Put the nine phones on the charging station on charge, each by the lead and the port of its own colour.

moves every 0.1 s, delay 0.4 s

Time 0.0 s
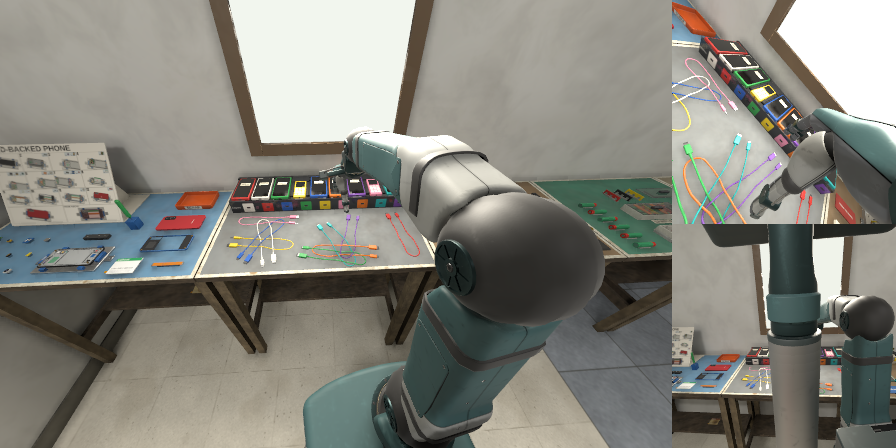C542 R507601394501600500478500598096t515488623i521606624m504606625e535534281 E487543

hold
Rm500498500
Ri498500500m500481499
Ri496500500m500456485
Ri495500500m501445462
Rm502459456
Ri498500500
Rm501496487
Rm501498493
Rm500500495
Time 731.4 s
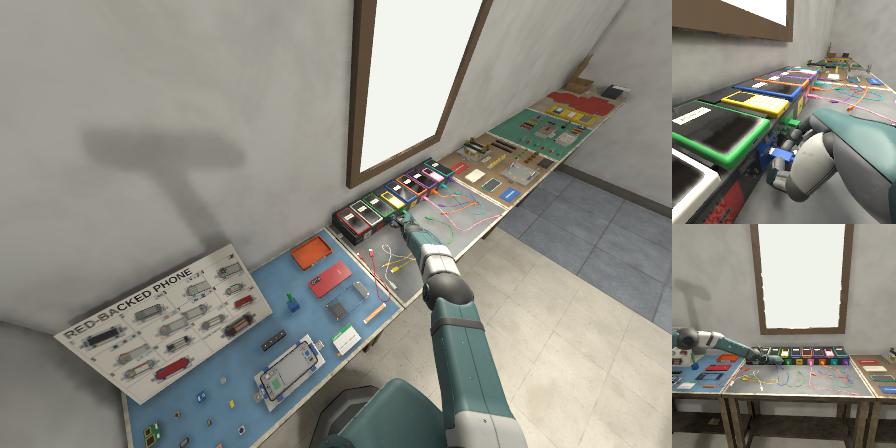C550 R572702425459576550574496567005t520532607i519558608m506545562e564621302 E552550

Ri501492496
Rt500509496i501490494m500499501
Rt501517491i503483489m500499502
Rt503526484i506477482
R498499501500499499500t503526483i506476481
R497499502t503527483i506475481m500500499
R496499503
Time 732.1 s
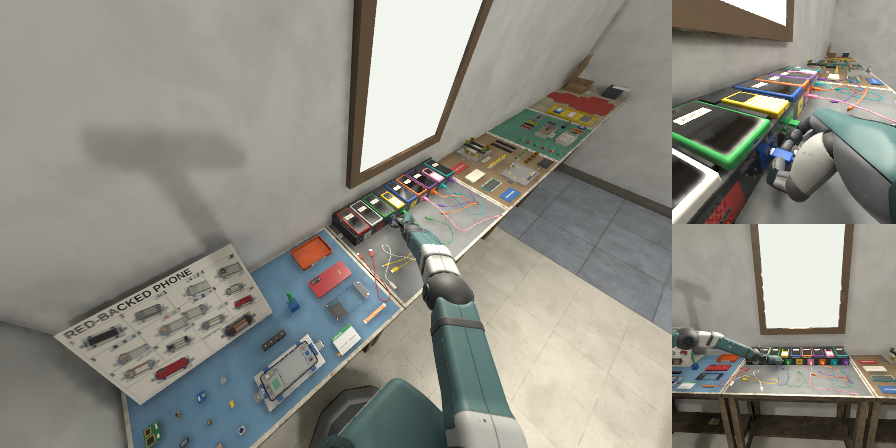C550 R572702425459576550574496567004t520532607i518558608m506544564e564621302 E552550

R495499504m500501499
R494499504
R494498505500499500500
R493498505
R492498505
Rt502527480i506475481
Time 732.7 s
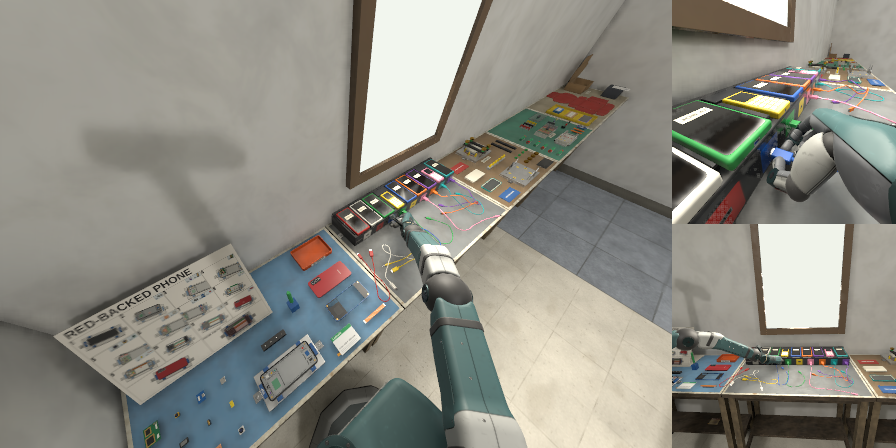C550 R572702426459576550574496567004t520533607i518558608m506545563e563622302 E552550

hold
hold
R499500500500500500500
hold
hold
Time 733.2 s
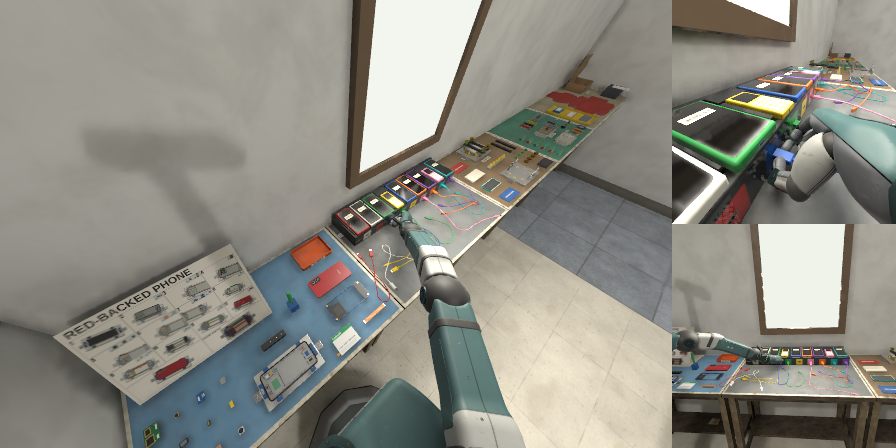C550 R571702427458576550573496568004t519533607i518559608m506545563e563624302 E552550

R498500500
R500500500500500500500
hold
hold
hold
Rt501520488i504481488
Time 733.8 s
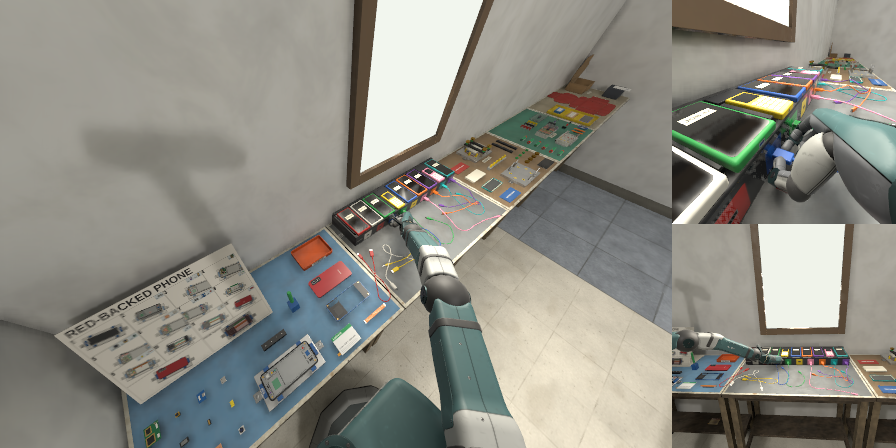C550 R572702427458576550574496567004t519533607i518559608m506545563e563624302 E552550

Rt500506497i501494497
Rt500499500i500501500
Rt500496500i499503500
Rt500494501i499507500m500500501
Rt499492499i499510499m500499505
Rt498494499i499506500m500500506
R498500500t499499499i500503500m500500506
R499499499m500500505
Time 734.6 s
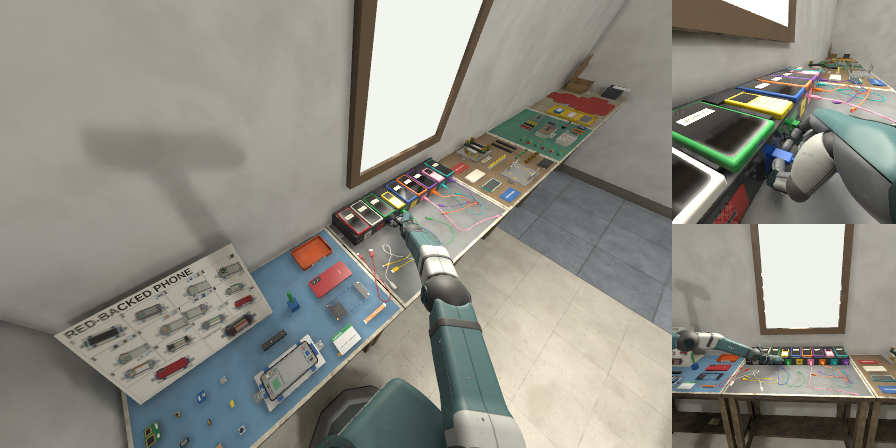C550 R572702427459576550574496567010t519529608i518562608m506545563e563624302 E552550

R502495495t499502500m500499505
R506490490499501500500i500499499m500499504
R509483487498502501500
R510477485498502501500t500500499
R508472479497500498500t501506498i501495498m500500499
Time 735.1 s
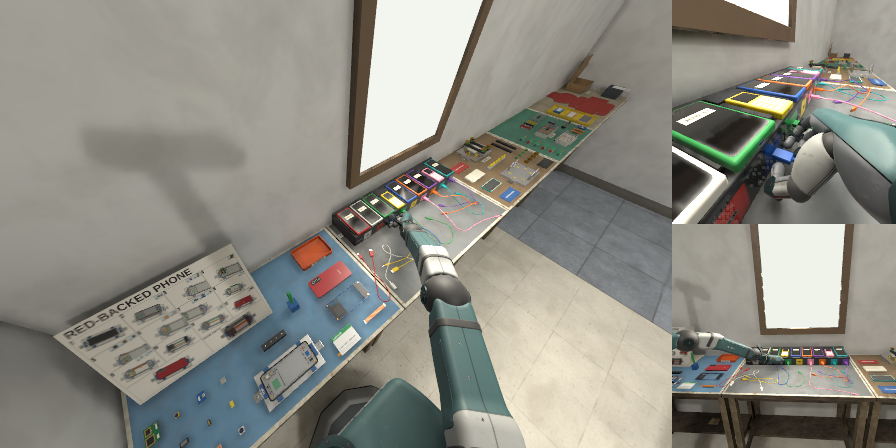C550 R572701426459576550574496567016t518525607i517568608m506544572e564621302 E552550

R503475473494497495500t500501499i500499500m500500501
R496489469491493493500t501508497i501493497m500500498
R491505468490490491500t500499501i500500501m500500501
R488513469489488489500t501505499i501495499m500500498
R489512472491488490500t500497502i499504502m500500501
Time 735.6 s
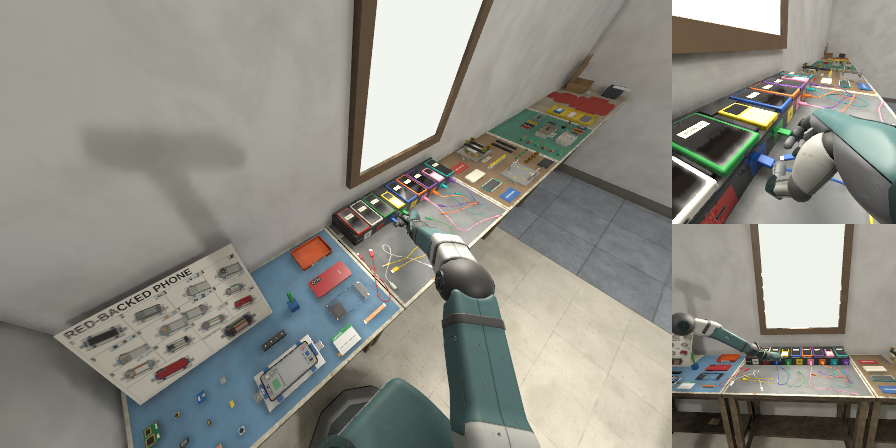C550 R575689415461580545573497568011t517529605i518565607m506544574e565599300 E552550

R493507482494493494500i499503501
hold
hold
Rt500499500
R500500500500500500500
